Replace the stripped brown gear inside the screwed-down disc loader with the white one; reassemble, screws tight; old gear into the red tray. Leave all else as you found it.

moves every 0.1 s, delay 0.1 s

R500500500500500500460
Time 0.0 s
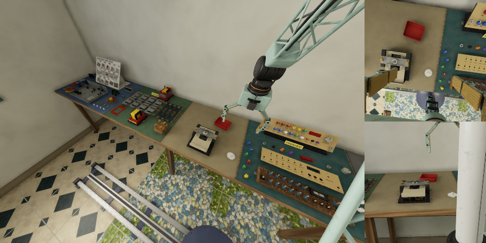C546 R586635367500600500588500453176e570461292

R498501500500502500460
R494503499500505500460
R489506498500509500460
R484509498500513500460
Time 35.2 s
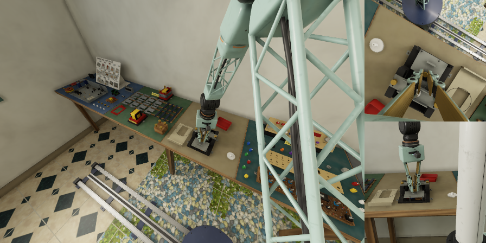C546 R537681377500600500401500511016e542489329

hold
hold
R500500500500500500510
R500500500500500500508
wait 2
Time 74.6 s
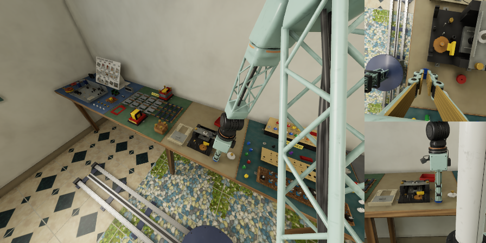C546 R558687345500600500548500588011e558486327

hold
hold
hold
R500496500
R499491500
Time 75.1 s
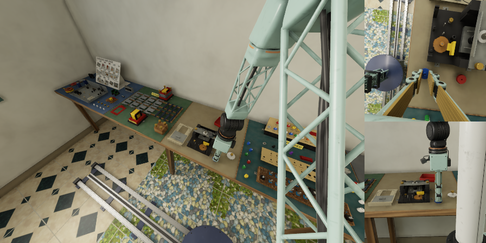C546 R558687345500600500548500588021e558486327

R498481503
R497473508
R493472517
R488479527500500500494
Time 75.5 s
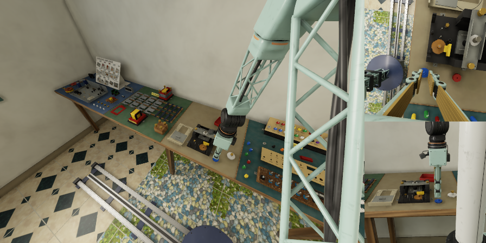C546 R557680346500600500548500588021e557480320

R483490538
R480497544
R480503544
R484507537
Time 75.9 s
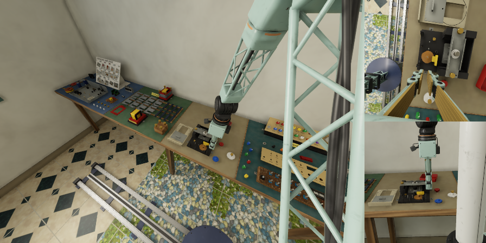C546 R551674361500600500548500588015e551479319

R489515525
R493523514
R497522507
R500516502
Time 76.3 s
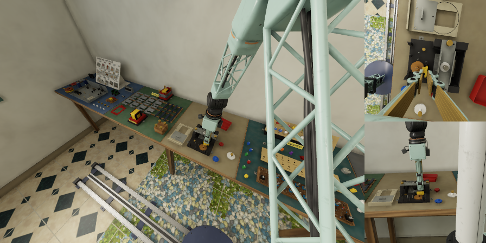C546 R545680373501600499548501588015e547487327

R501508499
R500504499
hold
hold
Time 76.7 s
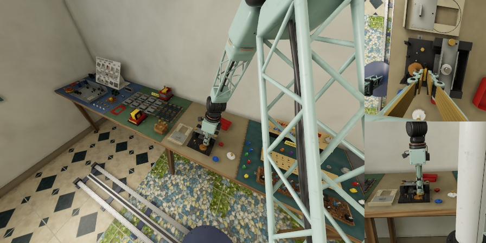C546 R545684374500600500548500588015e547490330

hold
R500500500500500500485
hold
hold
hold
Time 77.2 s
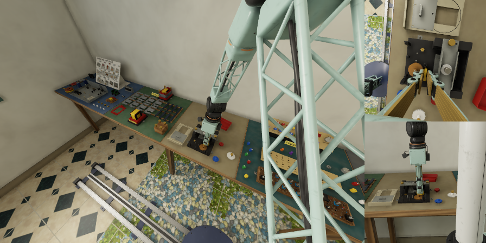C546 R545685374500600500548500588009e547490330

hold
hold
hold
hold
R500490500
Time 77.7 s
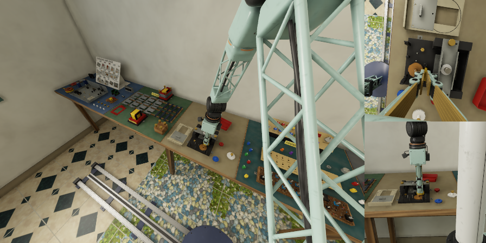C546 R545685374500600500548500588007e547490330

R501479499
R507475495
R514481491
R527490481
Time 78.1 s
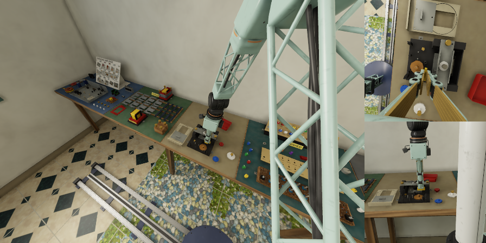C546 R547676372500600501548499588007e548484325

R537498473
R538510473
R532520477
R520527486
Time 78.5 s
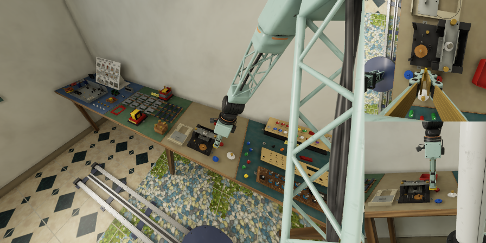C546 R562678362499600501548500588007e559481321

R509528493
R502520499
R500509500500499499510
R499502500500500499508
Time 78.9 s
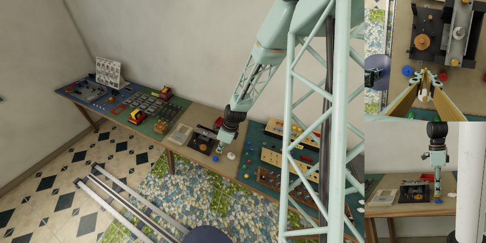C546 R566687359500600500548500588007e564488328

hold
R500500500500500500500
hold
hold
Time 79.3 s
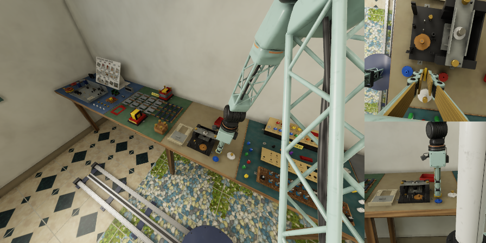C546 R566687359500600500547500588015e563489329

hold
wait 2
R500497500
R499491500
R494481501
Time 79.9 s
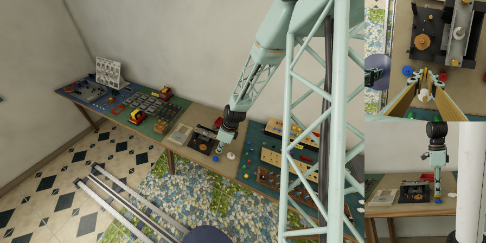C546 R566687359500600500547500588015e563488329

R487475504
R474481508
R461491511500500500508
R453498513
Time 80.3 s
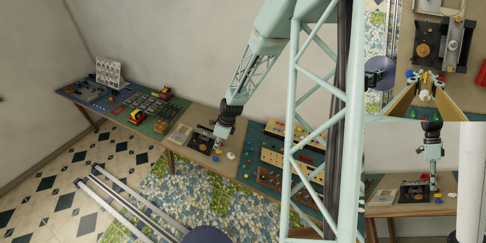C546 R557678362500600500548500588015e558482323

R454500513
R465507510
R478513506
R490517503
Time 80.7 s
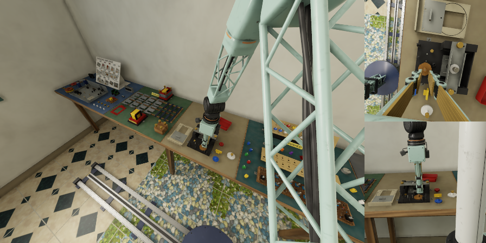C546 R540679366502600500548499588023e544484324

R497518500
R500513500
R501506500
hold
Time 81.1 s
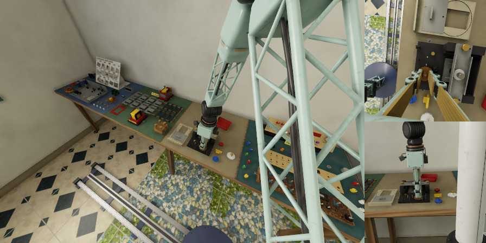C546 R539686367501600500548500588023e542489329

hold
hold
R500500500500500500486
hold
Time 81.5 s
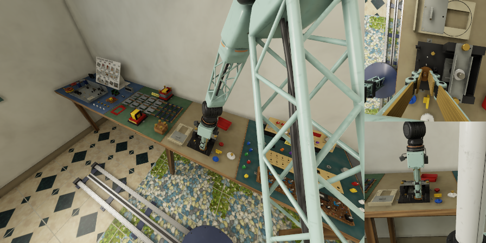C546 R539686367500600500548500588023e542489329

hold
hold
hold
hold
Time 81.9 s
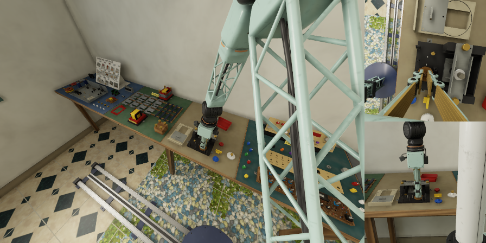C546 R539686367500600500548500588013e542489329

R500500500500500500495
R500500500500500500504
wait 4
R500489500
R500479499
R503474497
R508477494
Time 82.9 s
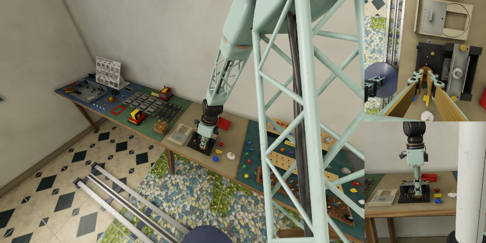C546 R539681367500600501548499588013e543486326

R517483487
R525491481
R532498475
R536500471
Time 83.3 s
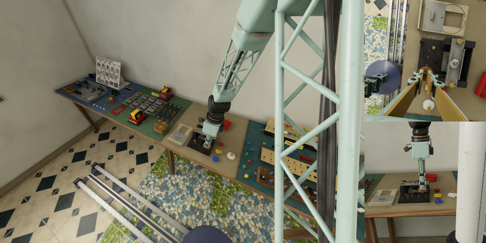C546 R546674361500600501547499588013e548479319

R538501470
R537501471
R534505473
R530511476
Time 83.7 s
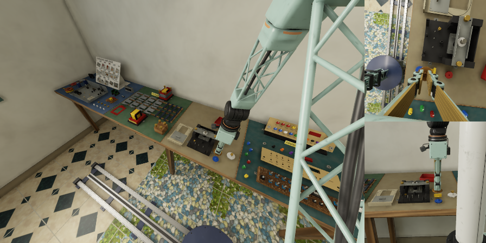C546 R562674348499600501548499588013e561476315

R523519481
R516524487
R508526494
R503523498
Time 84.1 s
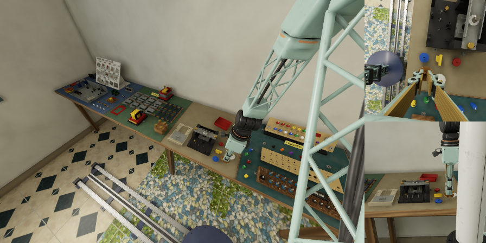C546 R573682340500600501548500588013e570481320

R501515500
R501507500500499500510
R500503500
R500501500
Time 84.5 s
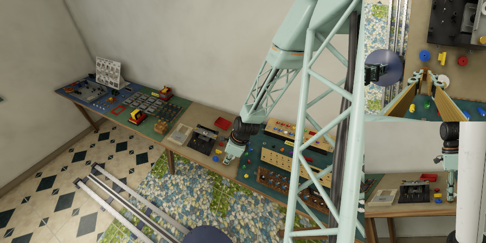C546 R574689339500600500547500588013e571487326

hold
hold
hold
R500493500
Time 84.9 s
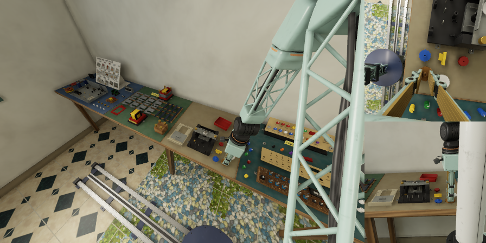C546 R574689339500600500547500588023e572487326

R500486501
R504479504
R509478511500500500503
R517484520
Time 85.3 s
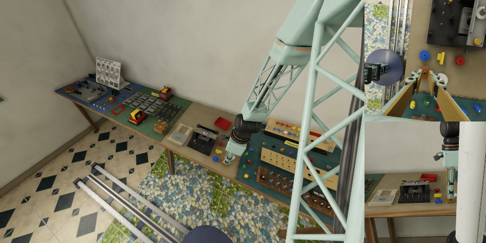C546 R574683340500600500547500588023e571482321

R523493526
R522499525
R515500517
R508500509
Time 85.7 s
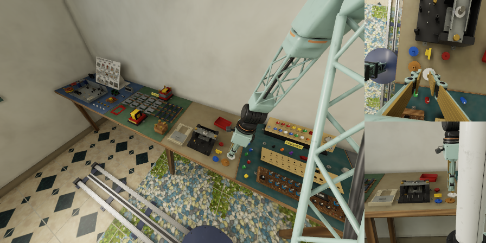C546 R582679350499600499547501588026e576481319

hold
R500500500
hold
hold
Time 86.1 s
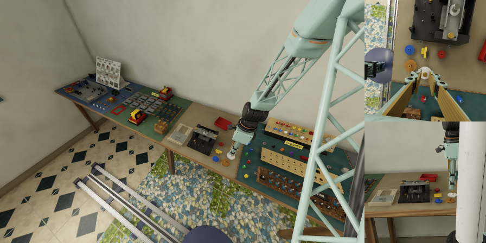C546 R585679352500600500547500588026e577481319

R503502498
R507505497
R506512498
R502517499
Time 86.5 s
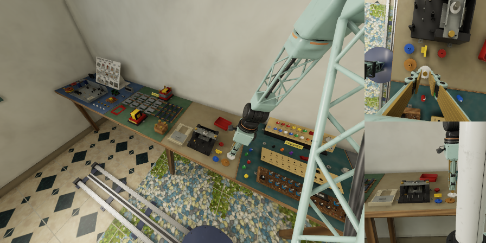C546 R586680352500600500547500588026e578482320

R500514500
R500506500
hold
R500501500
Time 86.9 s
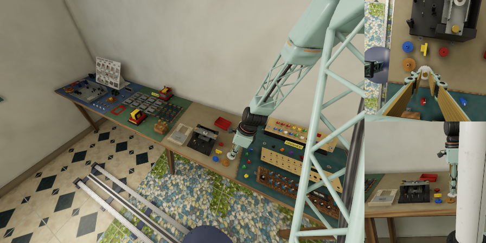C546 R586685351500600500547500588026e580486324

hold
R500500500500500500484
hold
hold
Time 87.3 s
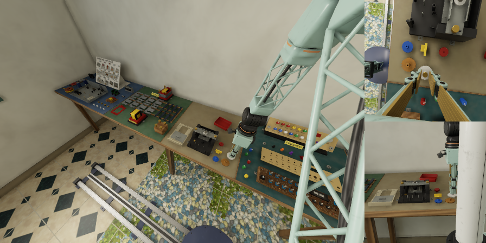C546 R586686351500600500547500588026e580486324

hold
hold
hold
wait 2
R500495500
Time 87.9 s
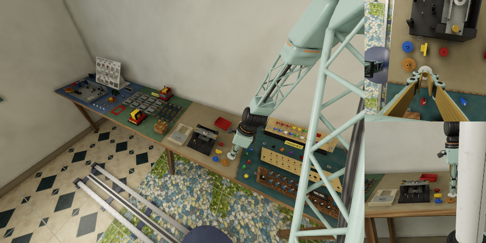C546 R586686351500600500547500588016e580486324

R499489499
R494484495
R487485491
R475490484
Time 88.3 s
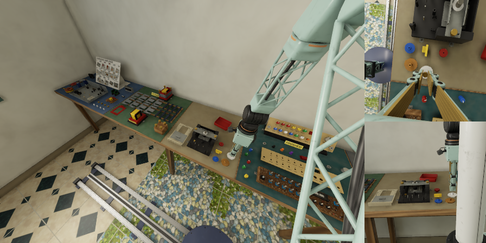C546 R585681350500600500547500588016e578483320

R467497479
R470500480
R479500485
R490501493
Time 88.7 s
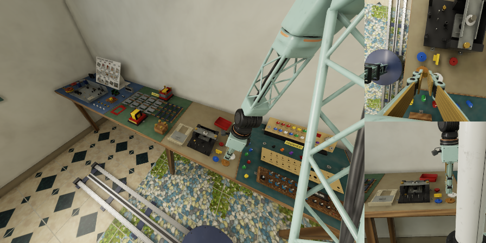C546 R572679342501600501547498588016e569479318

hold
hold
hold
R506507497
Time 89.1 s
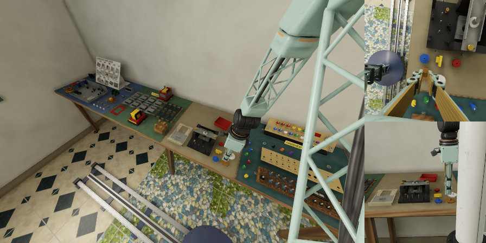C546 R571679341500600500547500588016e568479318

R510514494
R508514496
R502509499
R500506500
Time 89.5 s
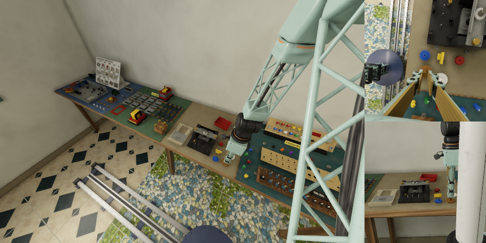C546 R574684339500600500547500588016e571482322

R500505500
hold
hold
hold
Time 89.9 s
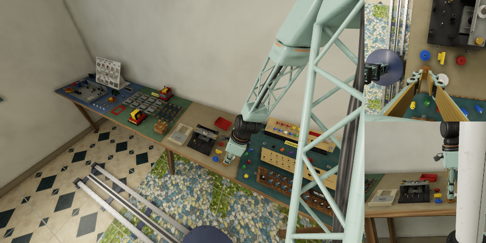C546 R574686339500600500547500588016e571484323

R500500501500501500510
hold
hold
hold
hold
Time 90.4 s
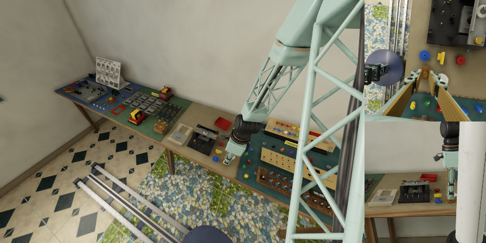C546 R574686339500600500548500588027e571484323

hold
R500495500
R501490501
R504487505
R508488511
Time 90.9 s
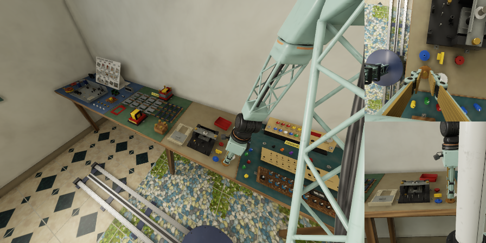C546 R574683340500600500548500588027e571482321

R515493521
R520497527
R519500526
R513500518
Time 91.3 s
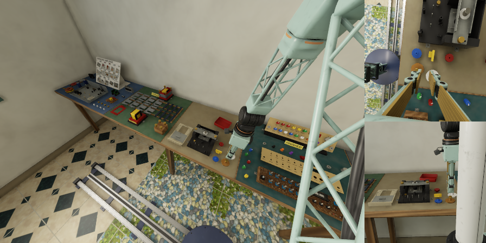C546 R580680348500600500548500588027e574481319

R507500509
hold
hold
hold
